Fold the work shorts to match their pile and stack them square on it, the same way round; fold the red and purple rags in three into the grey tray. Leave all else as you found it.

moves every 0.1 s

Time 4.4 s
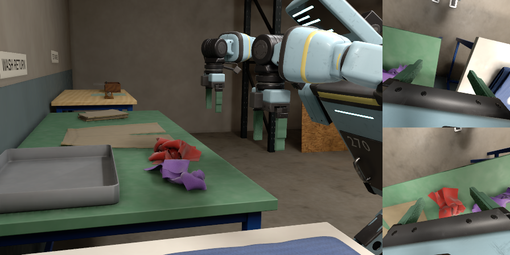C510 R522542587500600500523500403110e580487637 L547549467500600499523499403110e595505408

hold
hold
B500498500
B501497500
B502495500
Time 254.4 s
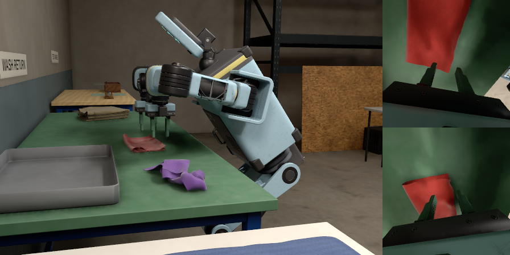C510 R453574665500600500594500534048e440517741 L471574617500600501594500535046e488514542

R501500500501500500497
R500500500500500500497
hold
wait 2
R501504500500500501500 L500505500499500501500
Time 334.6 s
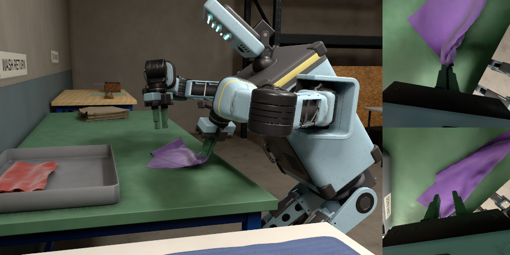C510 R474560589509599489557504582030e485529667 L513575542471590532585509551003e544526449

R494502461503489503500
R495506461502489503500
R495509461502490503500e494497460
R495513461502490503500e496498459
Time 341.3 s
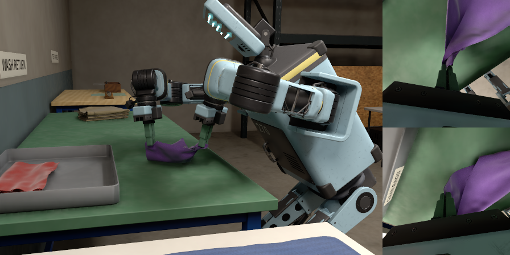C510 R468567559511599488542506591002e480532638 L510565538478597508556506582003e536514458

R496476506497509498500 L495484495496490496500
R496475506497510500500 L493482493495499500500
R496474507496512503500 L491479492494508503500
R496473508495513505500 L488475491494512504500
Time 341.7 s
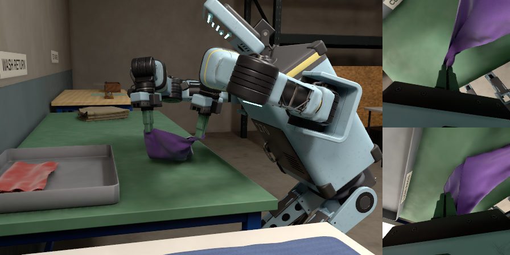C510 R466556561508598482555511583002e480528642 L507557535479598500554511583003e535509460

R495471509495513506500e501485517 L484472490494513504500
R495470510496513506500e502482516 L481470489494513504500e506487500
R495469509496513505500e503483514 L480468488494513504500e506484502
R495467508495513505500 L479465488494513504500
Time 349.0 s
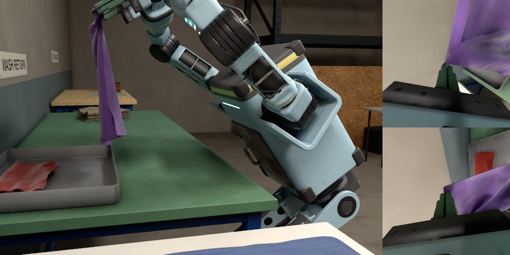C510 R426467553419550470549586512002e474485632 L439467502414550487549587513003e521487459

hold
hold
hold
hold
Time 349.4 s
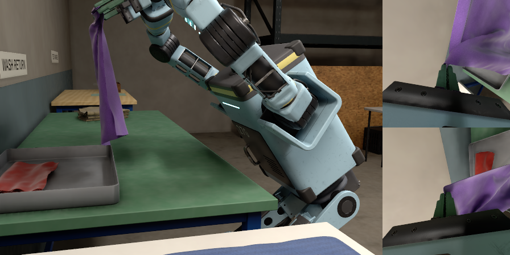C510 R426467553419550470549586512002e474485632 L439467502414550487549586513003e521487458

L500500500
hold
hold
hold
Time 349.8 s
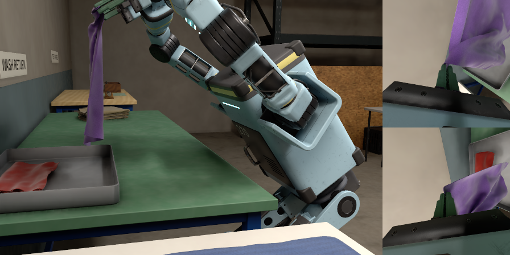C510 R426467553419550470549586512002e474485632 L439467502414550487549587513003e521487458

hold
hold
hold
hold
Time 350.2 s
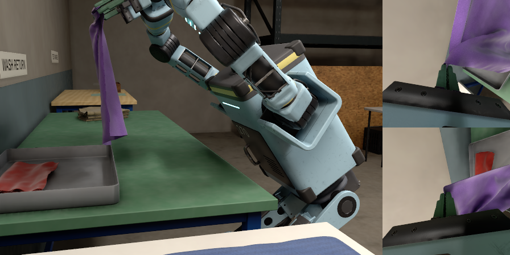C510 R426467553419550470549586512002e474485632 L439467502414550487549587513003e521487458

hold
hold
hold
hold
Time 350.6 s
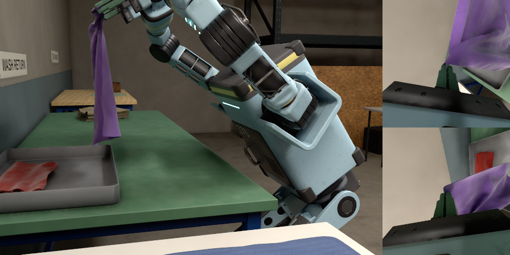C510 R426467553419550470549586512002e474485632 L439467502414550487549587513003e521487459

hold
hold
hold
hold
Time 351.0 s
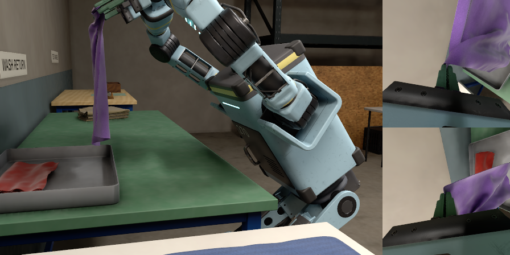C510 R426467553419550470549586512002e474485632 L439467502414550487549587513003e521487459

hold
hold
hold
hold
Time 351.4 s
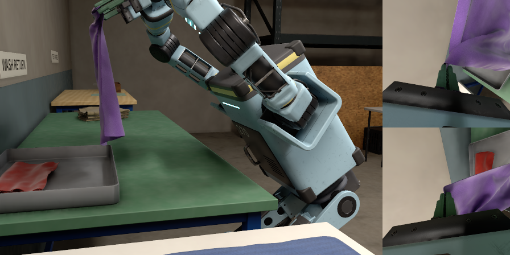C510 R426467553419550470549586512002e474485632 L439467502414550487549587513003e521487459

hold
hold
hold
hold
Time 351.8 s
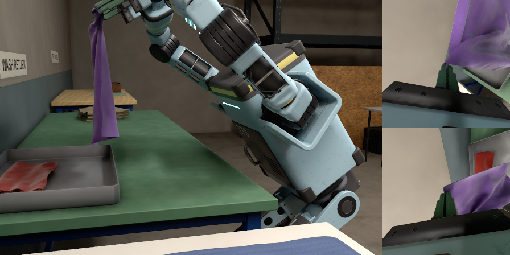C510 R426467553419550470549586512002e474485632 L439467502414550487549587513003e521487459

hold
hold
hold
hold
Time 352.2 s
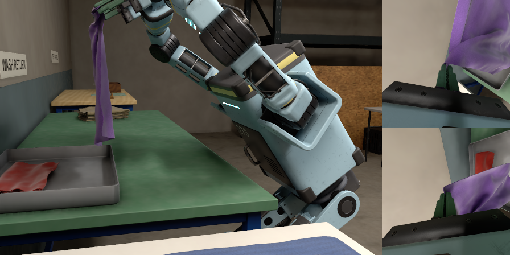C510 R426467553419550470549586512002e474485632 L439467502414550487549587513003e521487458

R494501498 L494500499
R488501497500501501500 L488501497499499501500
R483502495501502501500 L483503495
R482501494501501502500 L482503495499499501500
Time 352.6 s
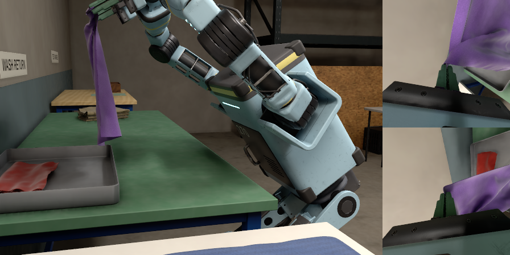C510 R422468552418550472548587512002e474485630 L435468501414549486548587512003e519487460

R481502494500501502500 L481502495499498501500
R480502495500501502500 L480503496
R480503495501502501500 L479503496499499501500
R480503494 L479504495499499502500
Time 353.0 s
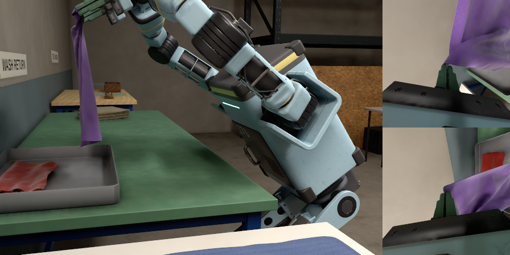C510 R413469549417548473547587512002e473486625 L426469499414548484547587512003e516488463

R481504494500501502500 L481505494499499502500
R482504495500501502500 L482505495499499501500
R483505496 L483506497499499500500
R484506497501501500500 L483507497
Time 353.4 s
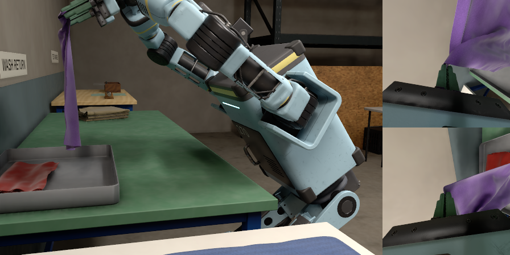C510 R405470547416547475546588512002e473488621 L418472497414547482546588512003e513490465

R484510497 L484510496500499499500
R484512496501502499500 L484512496500498499500
R485513496 L485512496500498499500
R487512497501501499500 L487512496499499499500
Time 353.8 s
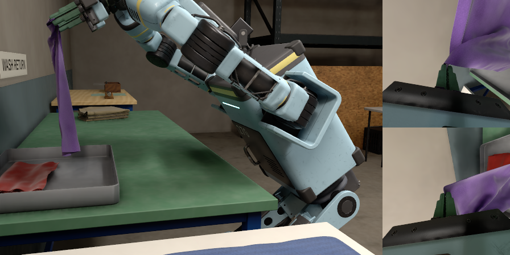C510 R399475545416549477547587512002e472490617 L411476495415549480547587512003e510492468

R489511498 L490511497499499499500
R492509498501501499500 L492509498500499499500
R496505499 L495504499
L499501500
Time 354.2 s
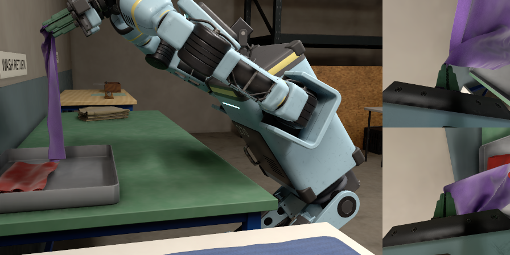C510 R395479544416550479549586513002e472492614 L408480494416550479548587513003e508493469

hold
hold
hold
hold
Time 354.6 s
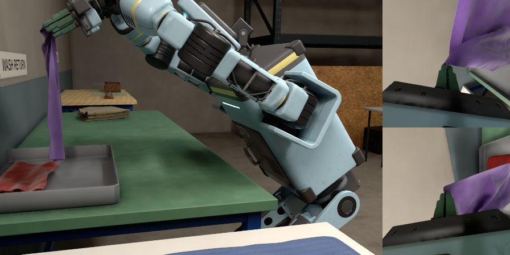C510 R395479544416550479549586513002e472492614 L408480495416550479548587512003e508493469

hold
hold
hold
hold
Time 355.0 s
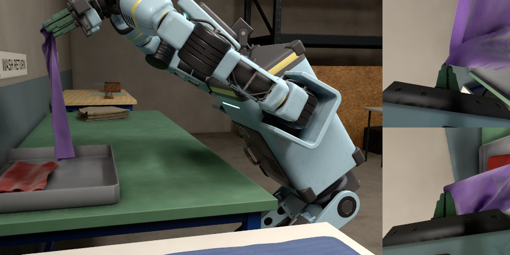C510 R395479544416550479549586513002e472492614 L408480494416550479548587513003e508493469

hold
hold
hold
hold
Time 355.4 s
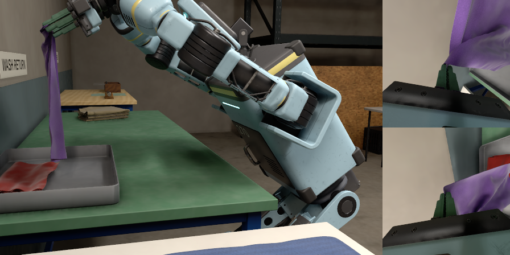C510 R395479544416550479549586512002e472492614 L408480494416550479548587513003e508493469

hold
R500506500500500499500 L500506500500500498500
R500513500500500498500e497502503 L500513500500500497500
R501517500500500497500 L501517501501500496500
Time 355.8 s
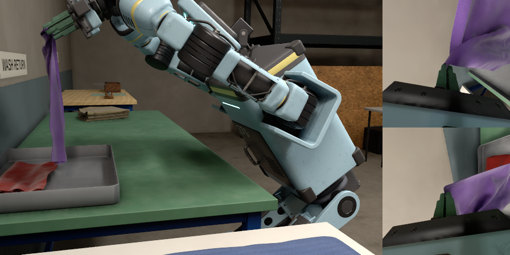C510 R395481544417551479550586513002e471492615 L408482495417552479550586513003e508494469

R504517501501500496500 L504517501501500495500
R512517503502500494500 L512517502501500494500
R518517505502500492500 L519517504502500493500
R521516505502500492500 L521516505502500492500
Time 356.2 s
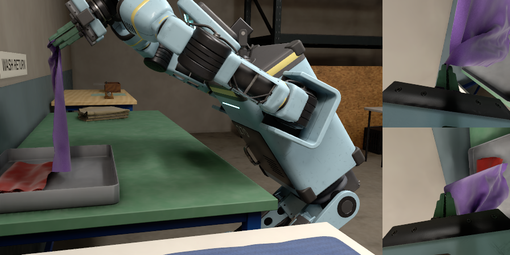C510 R398488545420557480555582514002e469495618 L411489495421558480556582514003e509496466

R520517505502500492500 L520516505502500491500
R519517505502501492500 L519517505502500492500
R518517505502501492500 L519517504502500492500
R519516504502500492500 L519517504502500492500
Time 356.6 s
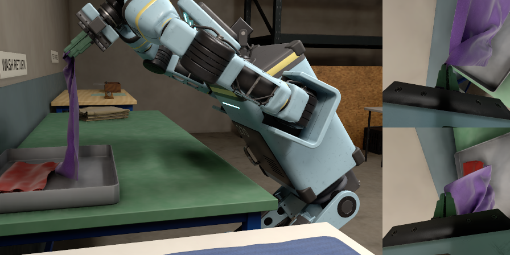C510 R408496548428567482565574516002e468496622 L421497498429568482566573517003e510497463

R519516504502500492500e499501506 L518516504502500492500
R518516504502500492500 L518516505502500492500
R518516504502500493500 L518516504502500493500
R519517504502500493500 L518517504502500493500
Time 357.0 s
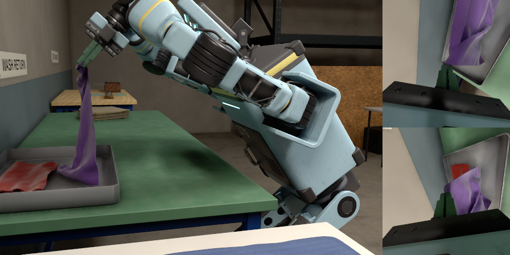C510 R416503549436575484573566518002e467498624 L429504499437576484573565518003e511499460

R519518505502500492500 L519517504502500493500
R518517505502500492500 L519517504501500493500
R518516504502500493500 L518516505501500493500
R517515504502500493500 L517515505502500492500
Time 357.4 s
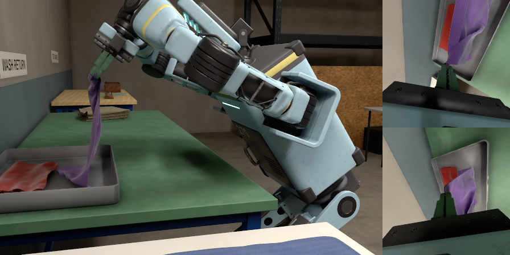C510 R424510551444582486580557520002e466501626 L437511501445582486580557520003e512502458

R515514504502500493500 L515514503502500492500
R512511503502500493500e500500503 L512512502502500493500
R509508502501500493500e501496502 L509508502502500494500
R505504501e501497501 L505504501501500496500
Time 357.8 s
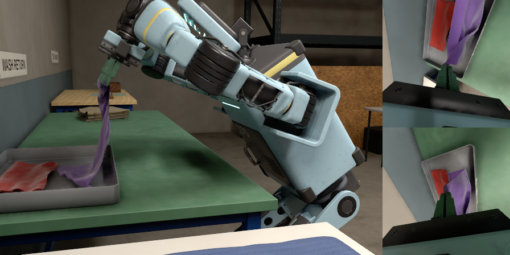C510 R429515552453587488585549521002e466501627 L442516502453588488585548521003e512503457

hold
hold
L500499500
R501500500
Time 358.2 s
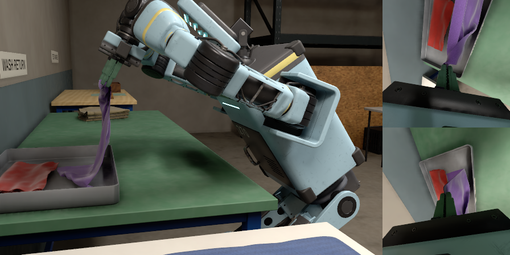C510 R430515553454588488585548521002e466501628 L443517503455588488586547521003e512503457

hold
hold
hold
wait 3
R495492499500500503500 L495493499499500503500
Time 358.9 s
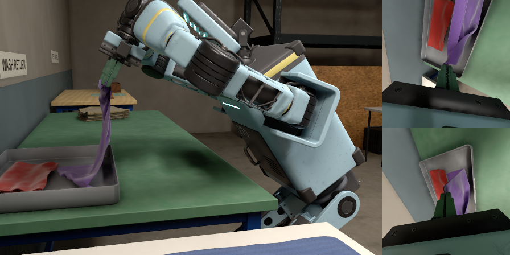C510 R430515553454588488585548521002e466501628 L442516503454588488585547521003e512503457

R490483498499500507500 L489486498498501507500
R487475497498501509500 L486480498498501510500
R486472497498501510500 L484478498498500510500
R484470497498501510500 L483475498498501510500
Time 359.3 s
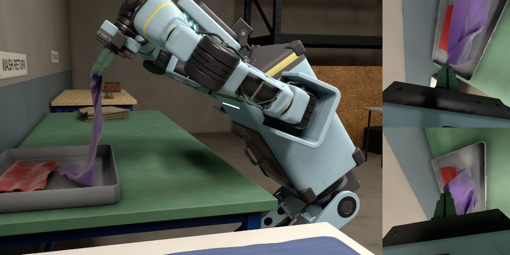C510 R424505551442581487578559519002e467497626 L436508502443581486579559519003e512501458

R484470497498500510500 L483475498498501510500
R485469498498500510500 L483476498497500510500
R485469498497500510500 L484476498497500510500
R485468499497500511500e507486499 L485475500497500511500
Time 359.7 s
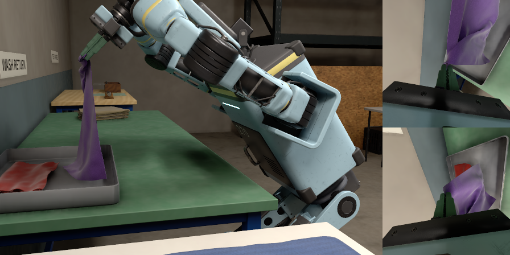C510 R417491550432571484569570516002e470492624 L429497501431571484569570516003e512497461

R484467500497501512500 L484474501498500511500
R485466500498500511500 L484474501498500511500
R485467501498500511500 L485474501497500512500
R485468501497500511500 L486476502497500512500
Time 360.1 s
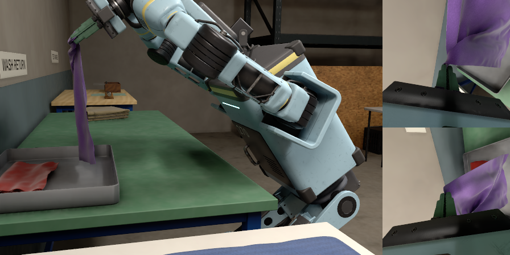C510 R411477551421558482557581514002e473487623 L422486501421558481556581513003e511494464

R487471501497500512500 L487478502497500511500
R490477501497500512500 L489482502498500511500
R492482501498500511500 L492486501498500511500
R495490501498500506500 L496492501
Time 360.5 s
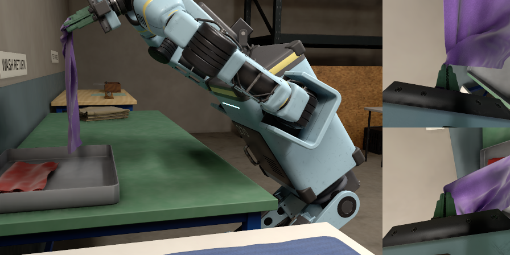C510 R407469551413546480544589511002e474486623 L418479502413546480545589510003e511493465

R499497500499500502500 L499497500499500502500
R500500500
hold
hold
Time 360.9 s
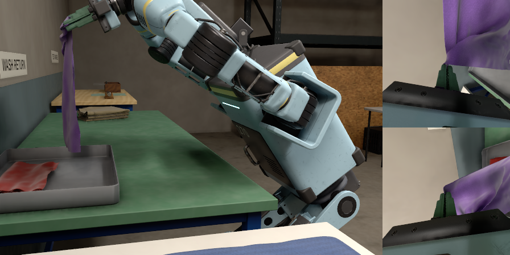C510 R407468551413544480543590510002e474486624 L418478502413544480543590510003e511493465

hold
hold
L501500499
hold
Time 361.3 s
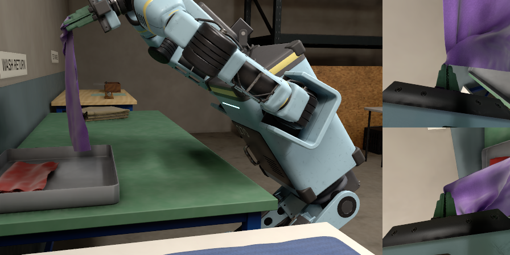C510 R407468551413544480543590510002e474486624 L418479502413544480543590510003e511493465

hold
hold
hold
hold
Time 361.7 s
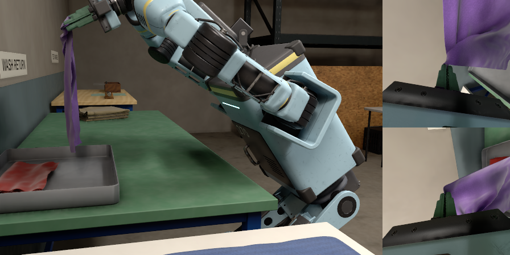C510 R407468551413544480543590510002e474486624 L418479502413544480543590510003e511493465

hold
hold
hold
hold
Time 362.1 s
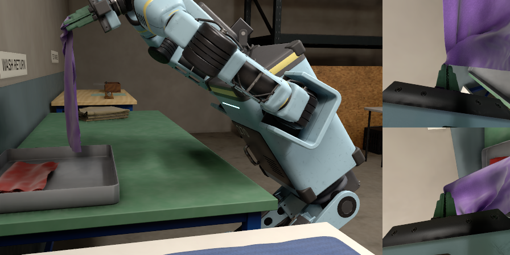C510 R407468551413544480543590510002e474486624 L418479502413544480543590510003e511493465

hold
hold
hold
hold
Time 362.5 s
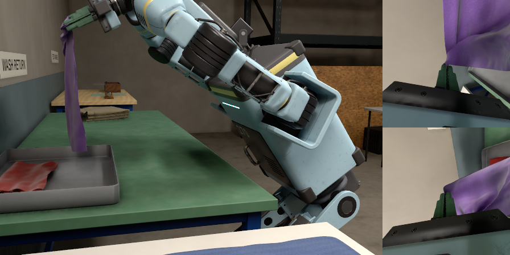C510 R407468551413544480543590510002e474486624 L418479502413544480543590510003e511493465

hold
hold
hold
hold
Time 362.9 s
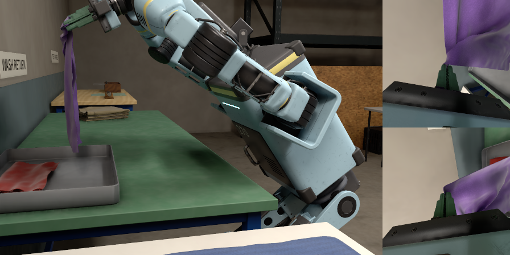C510 R407468551413544480543590510002e474486624 L418479502413544480543590510003e511493465

hold
hold
hold
hold
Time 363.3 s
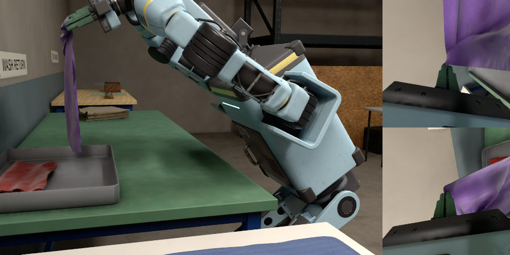C510 R407468551413544480543590510002e474486624 L418479502413544480543590510003e511493465

hold
hold
hold
hold
hold
